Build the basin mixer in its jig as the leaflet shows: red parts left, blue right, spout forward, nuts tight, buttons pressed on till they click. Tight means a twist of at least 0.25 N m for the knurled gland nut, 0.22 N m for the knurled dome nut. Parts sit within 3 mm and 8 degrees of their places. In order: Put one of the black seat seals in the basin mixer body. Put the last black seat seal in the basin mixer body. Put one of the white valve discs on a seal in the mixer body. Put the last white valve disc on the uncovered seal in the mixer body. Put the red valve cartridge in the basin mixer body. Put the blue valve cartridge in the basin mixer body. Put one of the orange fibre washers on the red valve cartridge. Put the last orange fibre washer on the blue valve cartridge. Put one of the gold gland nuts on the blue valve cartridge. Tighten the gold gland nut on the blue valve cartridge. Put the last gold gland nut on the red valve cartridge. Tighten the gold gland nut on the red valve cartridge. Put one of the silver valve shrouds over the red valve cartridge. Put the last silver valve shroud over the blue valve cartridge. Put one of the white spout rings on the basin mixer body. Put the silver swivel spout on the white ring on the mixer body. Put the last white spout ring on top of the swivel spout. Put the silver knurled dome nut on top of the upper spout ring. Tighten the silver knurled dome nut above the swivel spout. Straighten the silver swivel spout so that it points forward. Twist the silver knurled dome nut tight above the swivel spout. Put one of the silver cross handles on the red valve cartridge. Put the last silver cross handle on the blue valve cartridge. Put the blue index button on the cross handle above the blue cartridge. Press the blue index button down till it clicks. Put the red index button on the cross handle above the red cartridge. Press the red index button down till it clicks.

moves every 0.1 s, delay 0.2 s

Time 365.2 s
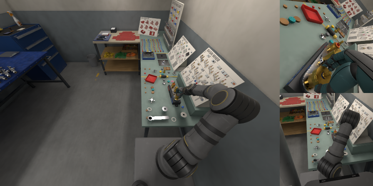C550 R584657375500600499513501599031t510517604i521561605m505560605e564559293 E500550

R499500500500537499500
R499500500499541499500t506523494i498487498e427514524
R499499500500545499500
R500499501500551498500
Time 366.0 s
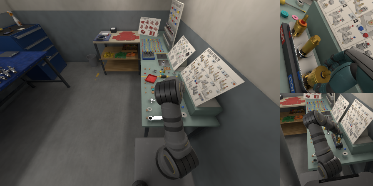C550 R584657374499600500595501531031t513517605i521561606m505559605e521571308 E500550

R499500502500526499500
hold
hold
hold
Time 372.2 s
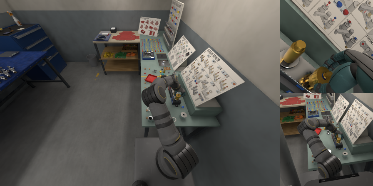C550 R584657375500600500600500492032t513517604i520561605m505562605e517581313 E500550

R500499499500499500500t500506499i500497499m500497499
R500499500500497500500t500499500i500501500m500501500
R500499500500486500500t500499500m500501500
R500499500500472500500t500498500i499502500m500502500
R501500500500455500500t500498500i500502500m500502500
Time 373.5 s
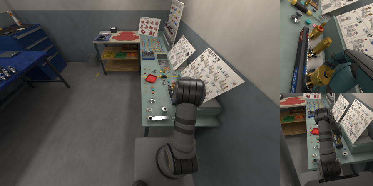C550 R583658374500600498549501587044t513511604i520567605m505568606e548558299 E500550

R501497502501460501500e569511473
R501497502501454502500
R501496502501447502500e569530477
R502495502502440502500e563539484
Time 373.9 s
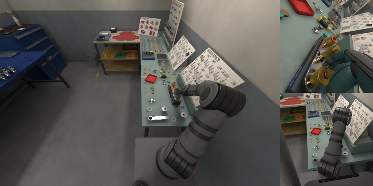C550 R583658374502600498506502600044t513511604i520567605m505568606e570560291 E500550

R502496502502434502500
R502498501501431502500
R502499500500433502500
R502500499500441502500
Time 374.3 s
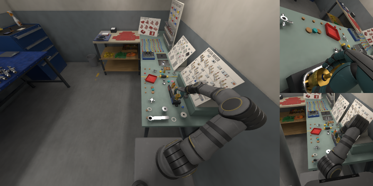C550 R583657375502600500431501572044t513511604i520567605m505568606e587574289 E500550

R501501499499453501500
R500501499499471501500
hold
R500500499
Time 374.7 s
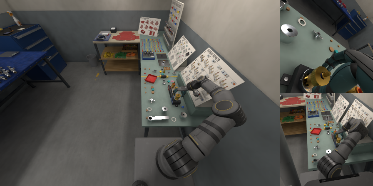C550 R584657375500600500405500531044t513511604i520567605m505568606e590587297 E500550

R500500499500499500500
hold
hold
R500499500500501500500t500501500i500499500m500498499
R500499501500502500500t500505500i500495500m500494499
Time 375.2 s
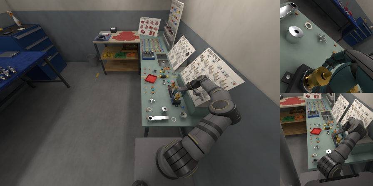C550 R584657375500600500404500528044t513511604i520567605m505568606e590588298 E500550

R500500501500503500500m500495500
R500500500500505500500t500505500i500495500m500495500
R500500500500516500500t500504500i500495500m500496500
R500500500500529500500t500499500i500501500m500498500
R500500500500546500500t501508499i499497499m500497499
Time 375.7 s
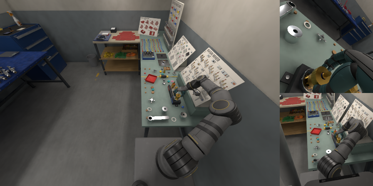C550 R584657375500600500405500532035t513515604i520563605m505562605e590586297 E500550

R500499499500558500500t502517497i499493499m500494498
R500499499500566500500t503524494i499489498m500491497
R499500499500568500500t504523494
R499500499500564500500t505524494i498487497m499489497
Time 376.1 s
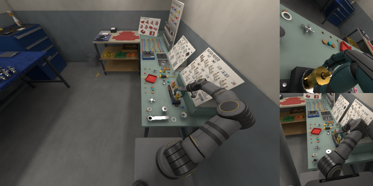C550 R584657375501600500433501574032t511516604i520561605m506560605e587574288 E500550

R499501499500559500500
R499501499501553500500
R499500499501546500500
R499500499501540500500
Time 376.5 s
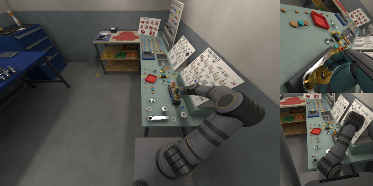C550 R584657375500600499499501600031t511517604i520561605m505560605e570560291 E500550

R499500500500537500500e431497524
R499501500500537499500
R499500500499541499500e426514525
R499500501499545499500
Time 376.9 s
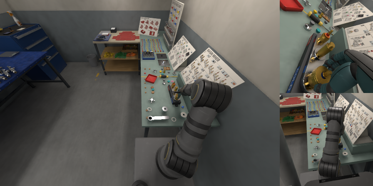C550 R584657375499600500545501589031t512517604i520561605m505560605e548558298 E500550

R499500501499551498500e429533524
R499499502500558498500
R499499502500560498500
R499499502500556498500
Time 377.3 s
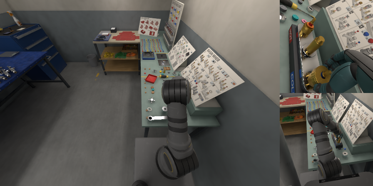C550 R584657374498600499588502547031t513517605i520561605m505559605e526567306 E500550

R499499502500543498500
R499499502499526499500
hold
hold
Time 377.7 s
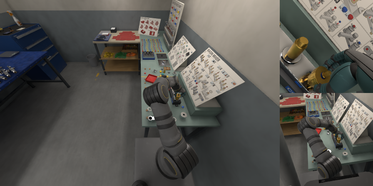C550 R584657374499600500600501499031t512516605i520561605m505559605e518579313 E500550

hold
hold
R500500501500499499500t503514497i499493498m500495498
R500500502500496500500t500501500i500499500m500499500
R500499502500485500500t500499500i500501500m500501500
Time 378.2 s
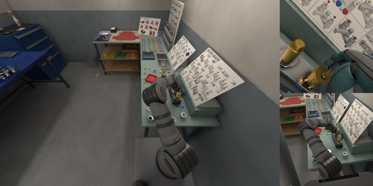C550 R584657374500600500600500492031t512516605i520561605m505559605e518580313 E500550

R500499501500471500500t500499500i500501500m500501500
R500500501500453500500t500499500i500502500m500502500
R500501500500442500500t500498500i500503500m500502500
R500501500500441500500t500495500i500506500m500506500
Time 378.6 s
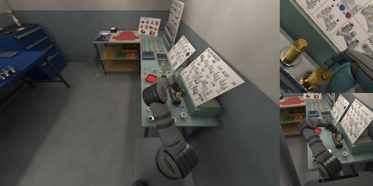C550 R584657375500600500598500520036t512514605i520563605m504562605e519574310 E500550

R500500500500446500500t501497500i500504500m501506500
R499499500501452500500i500502500m501504500
R500498501501457500500t501501500m501501500
R500497501501460500500e571487474
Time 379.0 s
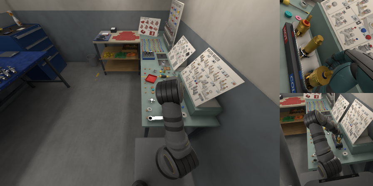C550 R584658374500600499572501570045t512510605i520568605m505567605e537561302 E500550

R501496501501463500500
R501496501501463501500e568503473
R501497501500459501500
R501497502500453502500
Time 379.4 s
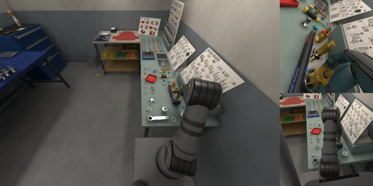C550 R583658374501600499533501594044t513511605i520568605m506568605e559558294 E500550

R501496503501447502500e569531478
R502496503502440502500
R501497502502434502500
R502498501501431502500
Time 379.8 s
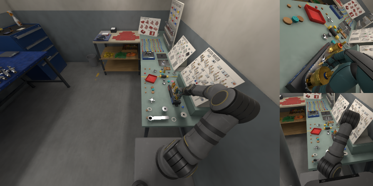C550 R583657375502600498480502598044t513511605i520568605m506568605e580566288 E500550

R502499500500433502500
R502500499499441502500
R501501498499455501500
R500501498499473501500
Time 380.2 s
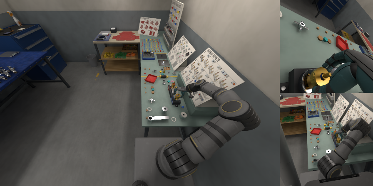C550 R583657376501600501418501557044t513511605i520568605m506568605e591583293 E500550

hold
hold
hold
hold
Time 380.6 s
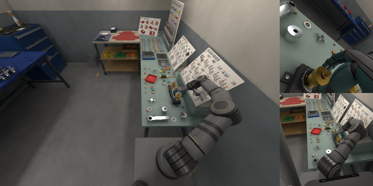C550 R584657375500600500404500528044t513511605i520568605m506568605e590588298 E500550

Rt500505500i500496500m500495500
R500500500500502500500i500495500
Rt500505500i500495500m500495500
R500500500500505500500t500501500i500495500m500495500
R500500500500516500500i500499500m500499500
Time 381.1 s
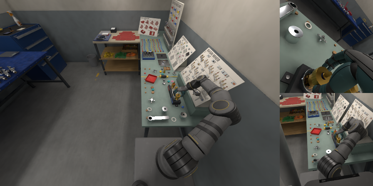C550 R584657375500600500404500529037t513515605i520564605m506564605e590588298 E500550

R500500500500529500500t501510498i500496499m500496498
R501499500500546500500t502519495i499493498m499492497
R500499500500558500500t503524493i499489497m499489496
R499499499500566500500
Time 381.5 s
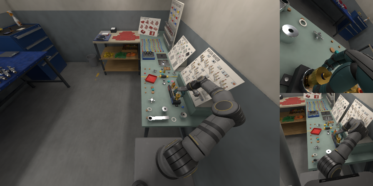C550 R584657375500600500412500548034t512516605i520562605m506562605e591582293 E500550

R499500499500568500500t503523494i499488498m500490497
R499500499500564500500
R500500499500559500500t504523494
R500500499500553500500t506523494
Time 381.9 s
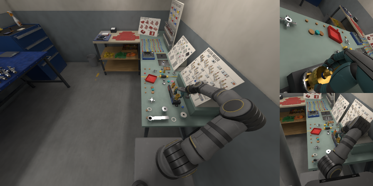C550 R584657375500600499467501594031t511517604i520561605m505560604e580566288 E500550

R500500499500546500500
R499500499500540499500
R499500500500537499500e431497524
R499500500500537499500
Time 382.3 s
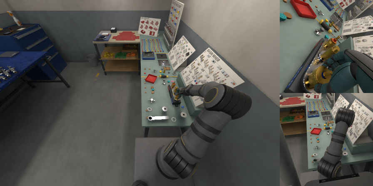C550 R584657375499600499526501597031t512518604i521562605m505561604e559558295 E500550

R499500500500541499500
R499500501500544499500e426523524
R499499501499550499500
R500499502499558498500
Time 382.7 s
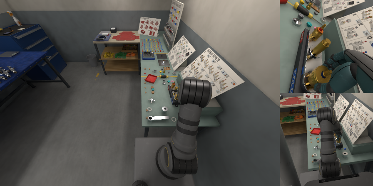C550 R584657374498600500565501576031t513518604i521562605m505561605e536561302 E500550

R499499502499561498500
R499499502500556498500
R499499502500543498500
R499499502499525499500
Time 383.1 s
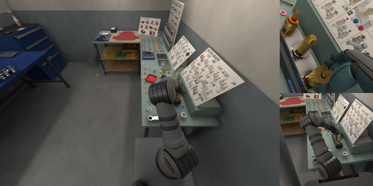C550 R584657374499600500597501522031t513517605i521562605m505560605e519575310 E500550

R499499501499511499500
hold
Rt505523493i497488497
hold
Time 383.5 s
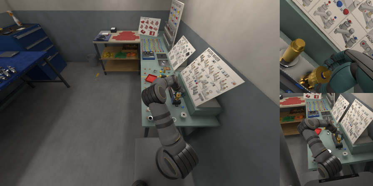C550 R584657374500600500600500493031t512517604i521562605m505560605e517580313 E500550

Rt504519495i498490498m500493498
Rt501507499i500496499m500497499
R500499501500497500500t499499500i501500500m501500500
R500499501500486500500t500499500i501501500m500501500
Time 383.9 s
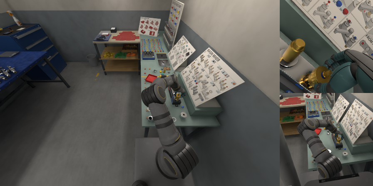C550 R584657374500600500600500493031t513518604i520562605m505561605e517580313 E500550

R500500501500472500500t500498500i500501500m500502500
R500500501500455500500t500498500i500502500m500502500
R501501500500444501500t500495500i500504500m500504500
R501501499500442500500i500504500m501505500
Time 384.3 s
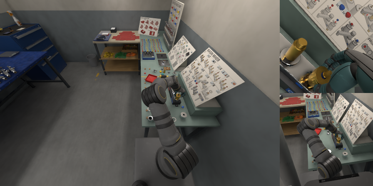C550 R584657375500600500598500519037t512515605i521565605m505564605e518575310 E500550

R500500499500446500500t500497500i500502500m500503500
R499499500500451500500t500499500i499500500
R500498501501456500500
R501497501501460500500
